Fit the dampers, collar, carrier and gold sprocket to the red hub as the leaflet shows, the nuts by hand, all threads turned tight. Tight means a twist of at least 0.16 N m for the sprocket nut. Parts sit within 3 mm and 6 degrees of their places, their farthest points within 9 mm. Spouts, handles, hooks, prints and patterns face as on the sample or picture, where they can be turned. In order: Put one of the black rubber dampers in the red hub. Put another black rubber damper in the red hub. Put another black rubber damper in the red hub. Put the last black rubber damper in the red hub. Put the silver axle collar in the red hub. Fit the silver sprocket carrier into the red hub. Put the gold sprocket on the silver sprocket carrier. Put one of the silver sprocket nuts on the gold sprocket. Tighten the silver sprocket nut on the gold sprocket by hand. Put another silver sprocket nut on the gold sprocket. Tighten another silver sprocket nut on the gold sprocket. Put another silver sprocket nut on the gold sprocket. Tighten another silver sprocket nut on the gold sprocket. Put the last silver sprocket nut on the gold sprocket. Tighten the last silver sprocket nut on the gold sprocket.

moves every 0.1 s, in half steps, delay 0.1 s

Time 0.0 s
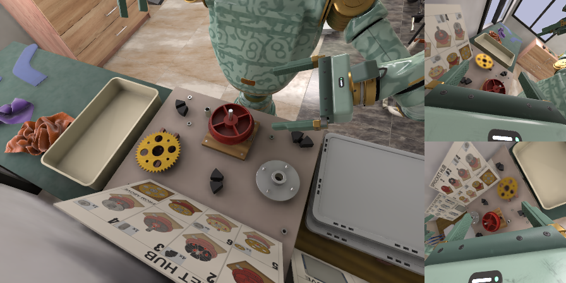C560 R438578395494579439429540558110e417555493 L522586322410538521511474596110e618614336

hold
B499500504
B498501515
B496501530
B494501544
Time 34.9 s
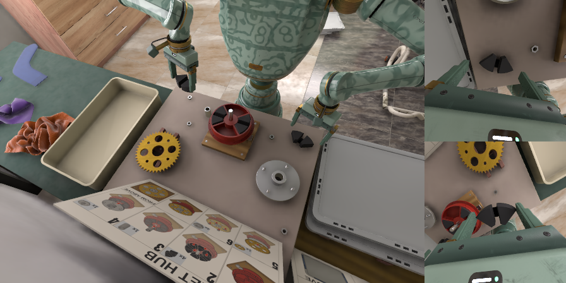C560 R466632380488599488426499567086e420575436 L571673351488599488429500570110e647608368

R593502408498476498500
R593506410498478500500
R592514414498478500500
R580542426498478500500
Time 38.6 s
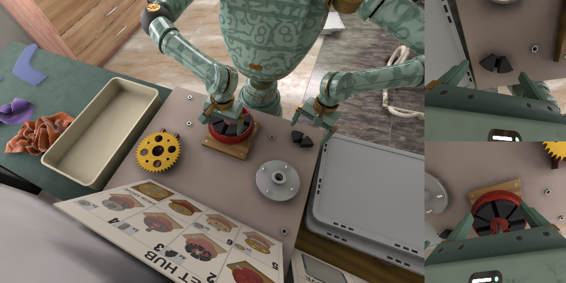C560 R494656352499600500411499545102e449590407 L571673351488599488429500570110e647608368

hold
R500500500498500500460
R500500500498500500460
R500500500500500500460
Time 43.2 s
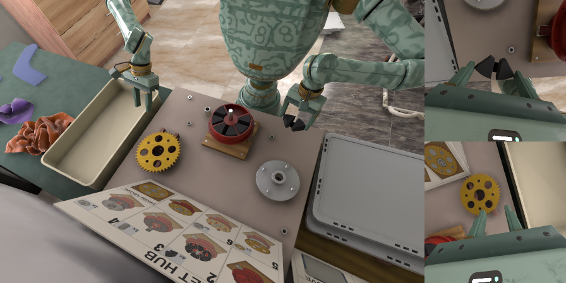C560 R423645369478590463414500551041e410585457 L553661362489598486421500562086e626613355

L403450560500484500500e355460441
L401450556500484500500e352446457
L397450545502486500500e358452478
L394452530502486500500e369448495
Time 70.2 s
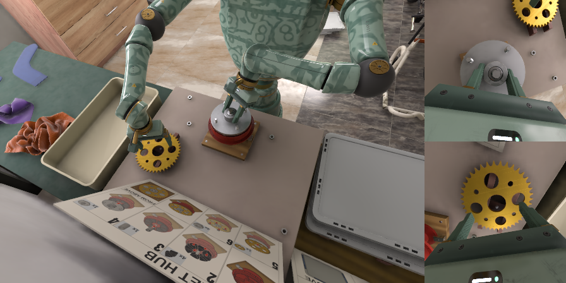C560 R429671346499600500400500493099e440598414 L500656361462588471440500580046e586603347

L500536498
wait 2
L501540496
L501544496
L504546493
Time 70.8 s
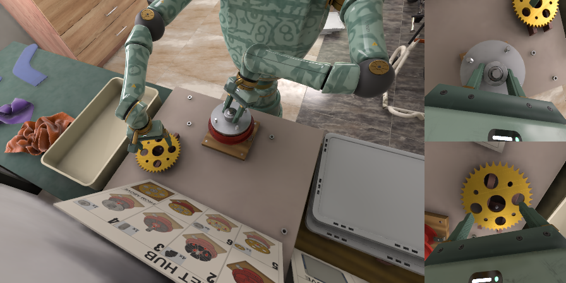C560 R429671345499600500400500493099e439598414 L500656361462588471440500580046e586603347

L506544489
L507544493
L509544498
L506544501
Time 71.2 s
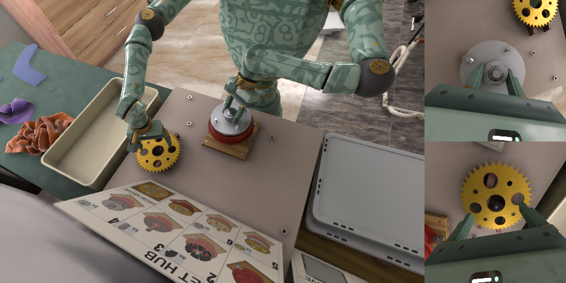C560 R429671346500600500400500493099e439598414 L500656361461588471440500580047e586603347

L503544505
L499544504
L495544503
L492544498
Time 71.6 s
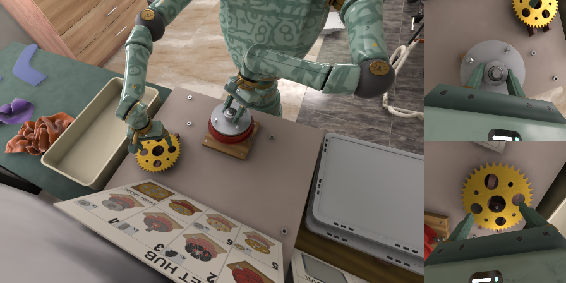C560 R429671345499600500400499493099e440598413 L500656361461587471440500580047e586603347

L493544495
L496544491
L498544487
L500544492
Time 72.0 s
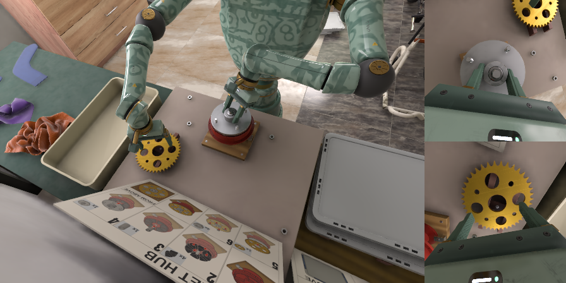C560 R429671346499600500400499493099e440598414 L500656361462588471440500580047e586603347

L501544496
hold
hold
hold
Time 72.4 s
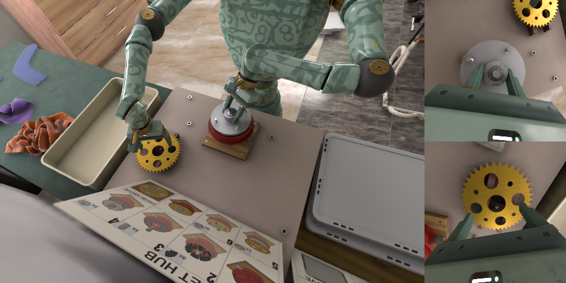C560 R429671345499600500400500493099e439598414 L500656361462588471440500580047e586603347

L500522498
L502506500503500494514
L502502500
hold
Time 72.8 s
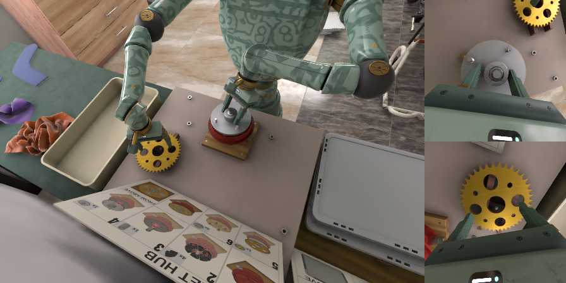C560 R429671345500600501400500493099e439598414 L501656361463589472440500580061e586603346

hold
L500498502
L500482502
L502458498
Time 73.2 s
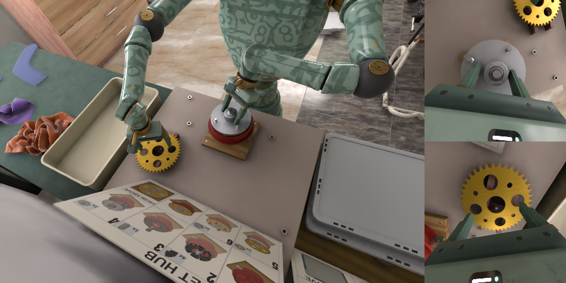C560 R429671345500600501400500493099e439597414 L500653361464589472440500580061e585601346

L506430491
L510412480500498500470
L519416453500492500500
L531430425500488500500
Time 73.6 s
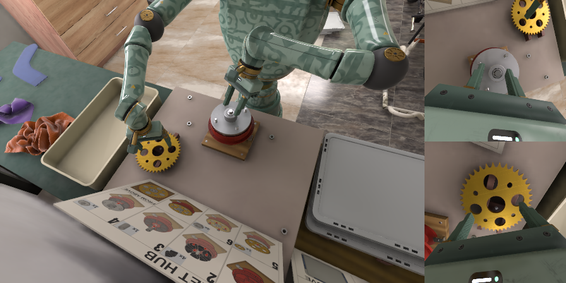C560 R429671345500600501400500493099e439597414 L503637356464589471438500578031e589591345

L542456402500484500500
L546480389500478500500
L546496389498476500500
L547498387498474500500
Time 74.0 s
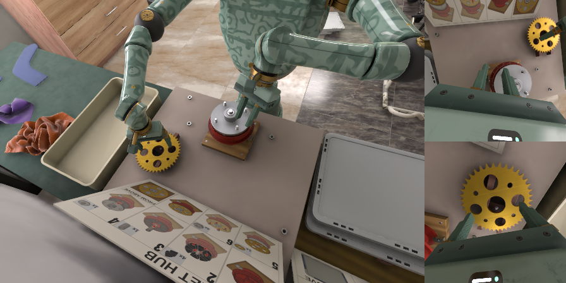C560 R429671345500600501400500493099e439598414 L514631330469589466426500567031e601588345

L546500389498474500500
L549500385498472502500
L546502389498472502500
L549500387498472502500
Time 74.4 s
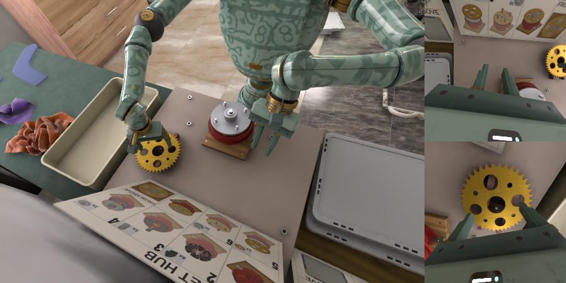C560 R429671345500600501400500493099e439598414 L523631308475588460415500552031e606589346

L547500387498474500500
L546502389498474500500
L546514389498474500500
L545530397498478502500
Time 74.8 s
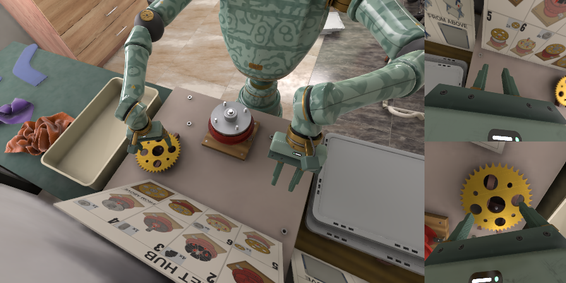C560 R429671345500600501400500493099e439598414 L535633281484588456406499533031e603590345

L538556412496482501500
R500502500 L528582430496486499500
R498518502 L516606458498492500500
R498532502498502500500 L505616483
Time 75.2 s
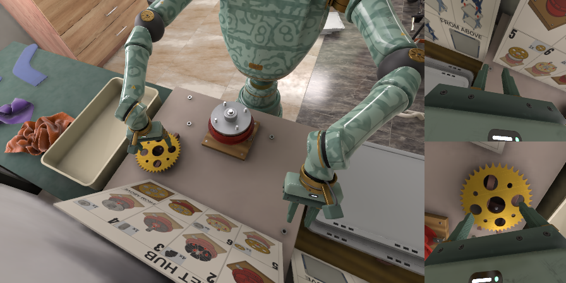C560 R428674345500600501400500493099e440599413 L541652268488588454403499525031e597598345

R500534502 L501616496
R500528502 L497604504
R500524502 L497588506
R500520502 L497572504
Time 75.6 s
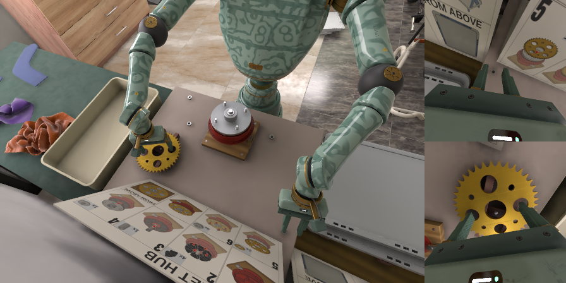C560 R428680345500600500400500494099e442603413 L541671268488588454403500525031e593610348

L498550502
R500502500 L500532502
L497514504
L500504502
